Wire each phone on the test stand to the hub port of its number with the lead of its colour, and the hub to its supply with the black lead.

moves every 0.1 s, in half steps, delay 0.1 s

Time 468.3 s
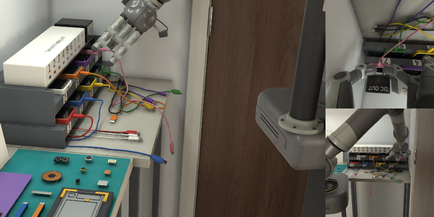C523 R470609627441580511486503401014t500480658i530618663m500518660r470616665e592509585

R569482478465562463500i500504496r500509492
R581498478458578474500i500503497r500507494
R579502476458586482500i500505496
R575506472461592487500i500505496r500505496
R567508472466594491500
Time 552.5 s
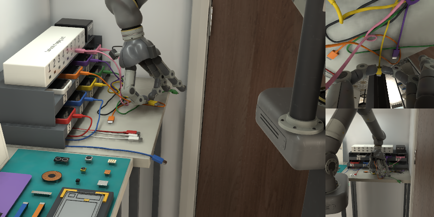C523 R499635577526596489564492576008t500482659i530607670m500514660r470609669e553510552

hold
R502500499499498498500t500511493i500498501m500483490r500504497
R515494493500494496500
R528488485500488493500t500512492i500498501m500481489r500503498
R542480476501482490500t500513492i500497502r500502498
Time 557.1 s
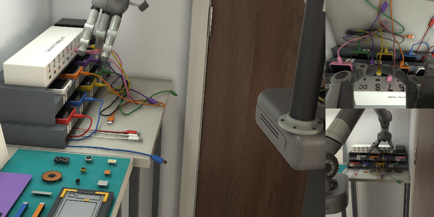C523 R464603594479598497494496400008t500482659i530621660m500513660r470620661e568506566

hold
hold
R483502503502498503500
R470504505501498506500
R472504504500500504500
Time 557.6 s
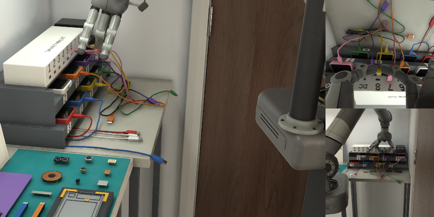C523 R461603595477597498495497400008t500482659i530626656m500513660r470625656e567508567

R482502502
R489498502
R494500501500500504500
R498502501501500513500
R503500501503502524500
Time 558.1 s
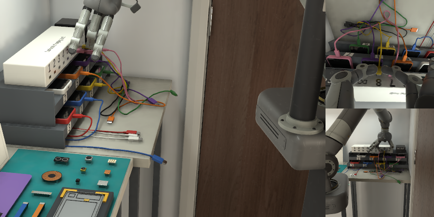C523 R457604595474597498495497400008t500482659i530626656m500514660r470625656e567508568

R504498500503502536500
R503502498505502542500
R503502498507504545500
R502502499507504545500
R502502499506504539500
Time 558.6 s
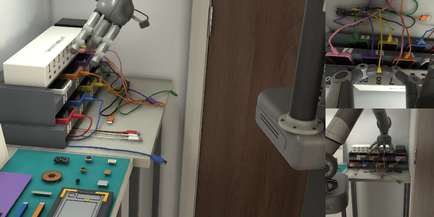C523 R457604595442582504493499400008t500482659i530626656m500513660r470625656e583501569

R502502499505504530500
R499500498504502518500
R499500498
hold
hold
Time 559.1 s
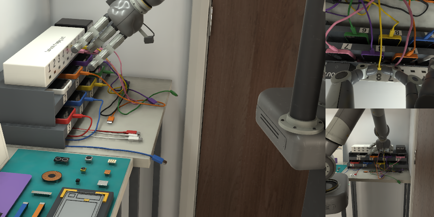C523 R457604595428569507491501400008t500482659i530626656m500513660r470625656e587502572

hold
R496500500498498501500t500504498i500498502m500495498r500499501
R491500501t500510495i500493506m500487493r500496504
R485500502497494499500t500515491m500479487r500493506
R481502500497490499500t500517490i500493506m500476485r500493506
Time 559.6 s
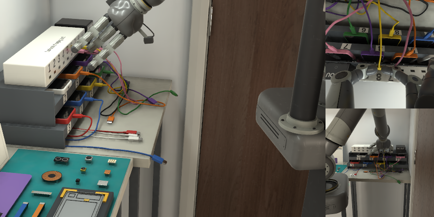C523 R457604595428569506492500400008t500482659i530622659m500514661r470623658e588503575

R478502502496490500500i500492506r500492506
R476500503494490501500i500492506r500492506
Ri500492506r500492506
R484502501i500492505r500492505
R484502501500498500500i500492505m500475484r500492505
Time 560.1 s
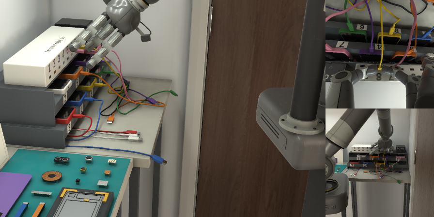C523 R455604595428569498499496400008t500483658i530611667m500514661r470612667e589508581

Ri500492505r500492505
Ri500492505r500492505
Ri500492504r500492504
R486502500t500512494i500497502m500480489r500495502
R493502500t500504498i500502499m500493497r500502499
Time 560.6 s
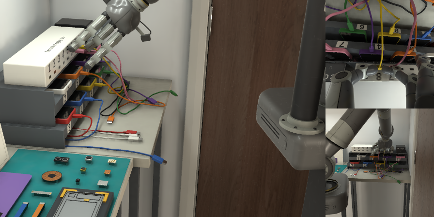C523 R455604595428569498499496400009t500483658i530599675m500515661r470600674e589508582

R499500498t500499500i500505497m500501500r500504498
R502500499t500498500m500502500r500505498
Rt500496500m500504500
R506496499
R511488498501500497500t500499500i500507496r500506496
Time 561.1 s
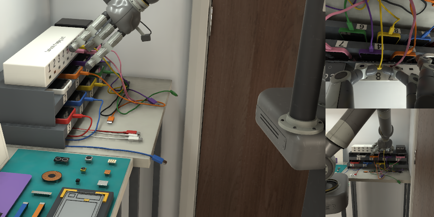C523 R455603595428569497500496400013t500481658i530603672m500517661r470605672e591507582

R515480498501502487500i500513492r500512491
R519474497503504475500i500515490m500500499r500514490
R528466492503510463500i500513490r500513490
R544460487498522456500i500509493r500509493
R568468474487542461500i500506495r500506495
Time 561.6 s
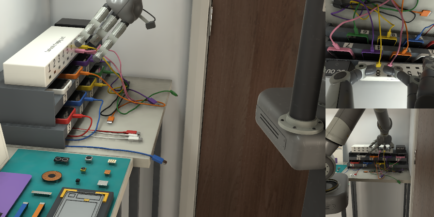C523 R461597594444583502493498400015t500480658i530620661m500518660r470619661e586498564

R590484463477562467500
R601496451470576474500r500502498
R599500440466584479500i500500499
R589506423469586484500
R576510410473586486500i500501499
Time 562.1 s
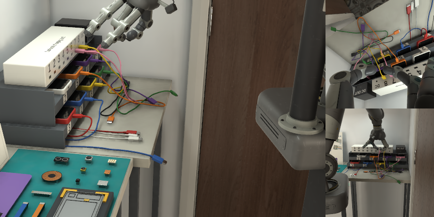C523 R487595582469595506433483428015t500480658i530623659m500518660r470624657e593488542

R560514401475582487500i500505496
R547516402481576488500i500505496
R536520407486570490500
R527522412489562490500
R522524415492560491500
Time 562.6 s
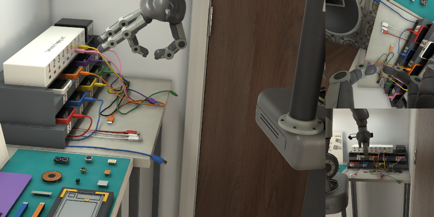C523 R501599556482598507402483495015t500480658i530624657m500518660r470624657e598486529

R514528420496558490500
R506530423500554488500
R503532425500554486500
R499536423499558484500
R497540419500560481500
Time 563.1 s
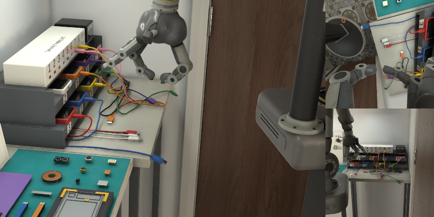C523 R504607534498599511413493548015t500480658i530624658m500518660r470624657e588488532

R492546415499562479500
R486554414494566480500
R482558422493564481500
R478558436492556484500
R479552452491546486500
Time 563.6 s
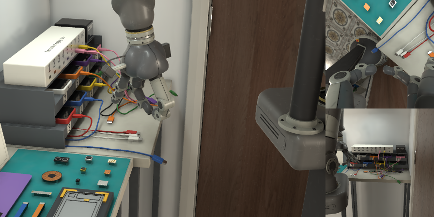C523 R502622512522598502456508589015t500480658i530624658m500518660r470624657e562499536

R482542464490538492500
R488528477492526495500
R495512489
hold
hold
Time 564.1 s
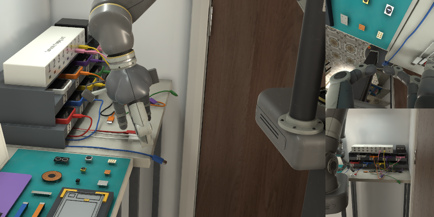C523 R498630504528596491480515597015t500480658i530624658m500518660r470624657e554505537

R501498502
hold
R500500500
R500512500
R500524500
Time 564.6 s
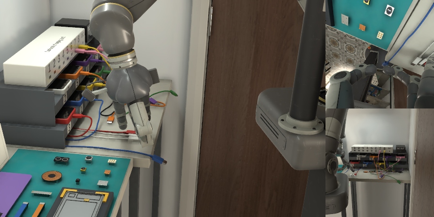C523 R499631504527596491479515597015t500480658i530624658m500518660r470624657e554505538

R500526500
R502520499
R505512492
R507504484
R512500481
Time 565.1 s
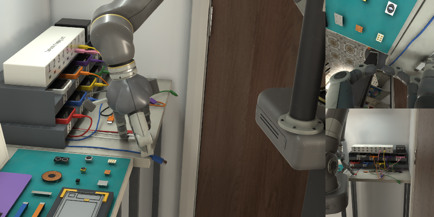C523 R499635502527596491479515597015t500480658i530624658m500518660r470624657e552507537

R517500482i500502498
R519500486
R514496489i500502497
R503484498i500503497
R494474509i500503497
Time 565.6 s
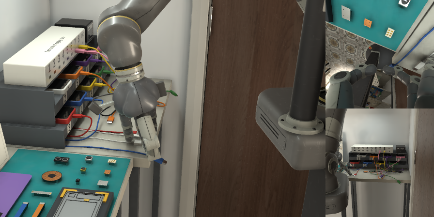C523 R503634499527596491479515597015t500480658i530623659m500518660r470624657e554505536

R485478528i500502498
R479490542i500503497
R479504539
R485514528
R493518516
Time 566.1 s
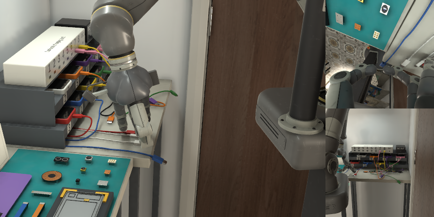C523 R498632508527596491479516597015t500480658i530622659m500518660r470624657e553506539

R499518506
R500510500
R500502500
R505502508i500504496
R512502519
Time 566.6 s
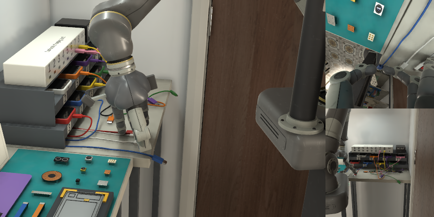C523 R498635509527596491479515597015t500480658i530623659m500518660r470624657e552507539

R520502521i500505495
R529502517i500506494
R535502514
R535500511i500505494
R529500508
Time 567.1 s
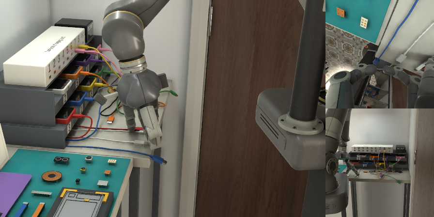C523 R505635514527596491479515597015t500480658i530625656m500518660r470624657e557503541

R520496509500502500500i500502496
R503480512503506501500i500500499
R489468521506512501500i500502497
R476476541512522504500i500502498
R469494560518532505500i500503497
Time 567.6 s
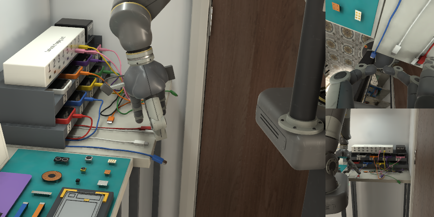C523 R505631519524597493488510599015t500480658i530622660m500518660r470624657e562500540

R467502561518532503500
R472504553517528501500i500503497
R477502543515522502500i500503497
R484500531510516501500i500503497
R492500517506508501500i500503497
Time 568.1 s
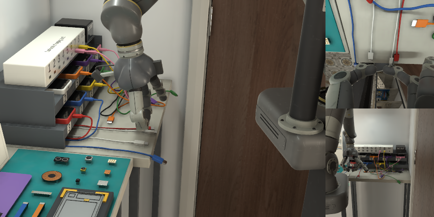C523 R497631533522598501513496599015t500480658i530620661m500518660r470624657e559501540

R499502506503502501500i500503497
Ri500503497
Ri500503497
Ri500503497
Ri500507494
R503500501
